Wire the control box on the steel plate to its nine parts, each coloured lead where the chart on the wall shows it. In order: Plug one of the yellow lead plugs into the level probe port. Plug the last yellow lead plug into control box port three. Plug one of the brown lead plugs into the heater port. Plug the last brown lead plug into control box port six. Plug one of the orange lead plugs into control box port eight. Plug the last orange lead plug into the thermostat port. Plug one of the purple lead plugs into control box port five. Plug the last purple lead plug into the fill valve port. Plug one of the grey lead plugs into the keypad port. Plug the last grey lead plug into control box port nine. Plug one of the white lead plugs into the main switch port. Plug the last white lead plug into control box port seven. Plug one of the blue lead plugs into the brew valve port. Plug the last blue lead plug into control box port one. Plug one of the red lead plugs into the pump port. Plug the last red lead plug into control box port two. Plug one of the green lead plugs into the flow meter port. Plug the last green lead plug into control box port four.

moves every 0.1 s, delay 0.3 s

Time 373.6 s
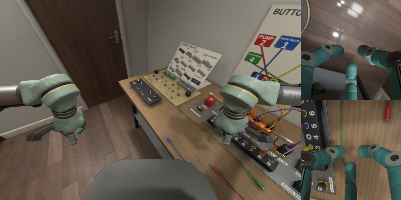C543 R578601303529596500404529501023t500481646i517510647m483510647e628545286 L423601305471596500404471501025t500520647i518490646m482490646e373544285 E500542

E497500
E481500
E451500
E415500
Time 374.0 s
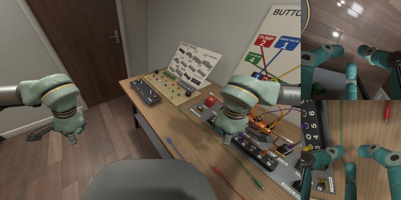C543 R578600303529596500404529501023t500481646i517510647m483510647e629545286 L423601305471596500404471501025t500520647i518490646m482490646e373544285 E500542

E383500
E363500
E359500
E372500
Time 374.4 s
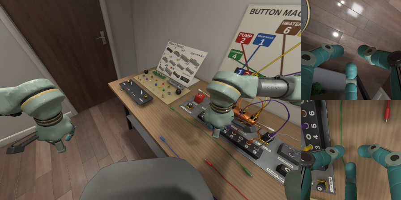C543 R566600314529596504405529487023t500481646i517510647m483510647e619545304 L413601293471596495405471487025t500520647i518490646m482490646e366544266 E492542

E399500
E437500
hold
hold
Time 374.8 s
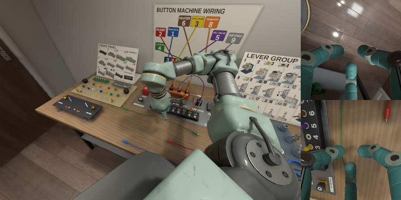C543 R511601335522596519426529439023t500481646i517510647m483510647e561545354 L392601237478596481426471439025t500520647i518490646m482490646e366544189 E460542

hold
hold
hold
hold
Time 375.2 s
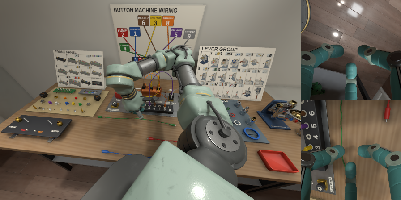C543 R488601335518596523441529424023t500481646i517510647m483510647e533545364 L393601213482596477441471425025t500520647i518490646m482490646e378544161 E447542

R505478506
R509458514
R513440520
R515436522
R516436524e533457486
R517439528e534457483
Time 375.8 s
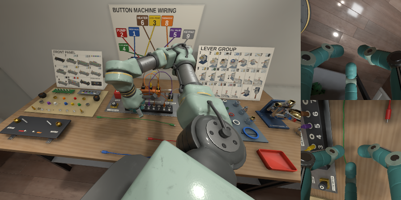C543 R489596337518596523442529424023t500481646i517510647m483510647e535542364 L393601213483596476441471424025t500520647i518490646m482490646e378544161 E447542

R520447534502504500500e537459480
R524456539503509501500e538469480
R528467546506515502500
R531476551507519503500
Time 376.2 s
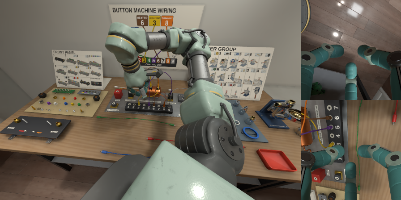C543 R493575345517596523442529424023t500481646i517510647m483510647e546529360 L393601213482596477441471424025t500520647i518490646m482490646e378544161 E447542

R533485555508522504500
R534491558508523504500
R535493559509523504500
R536494559509523503500
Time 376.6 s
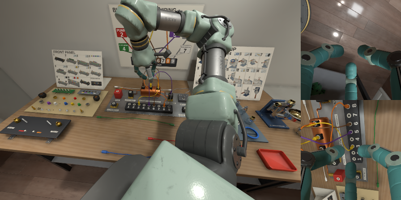C543 R501563359519595524432530434023t500481646i517510647m483510647e559521354 L393600213483596477441471424025t500520647i518490646m482490646e378544161 E447542

R536494559509523503500
R535494559509523503500
R535494559509523503500
R535493560509523503500
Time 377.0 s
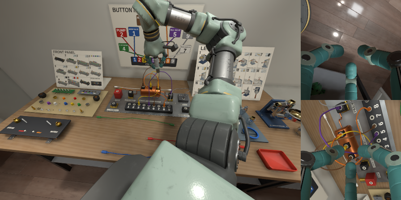C543 R512561378520594527416531456023t500481646i517510647m483510647e567524352 L393600213483596476441471424025t500520647i518490646m482490646e378544161 E447542

R535494559509523503500
R534497557509523503500
R531503552509523503500
R527512547508522503500
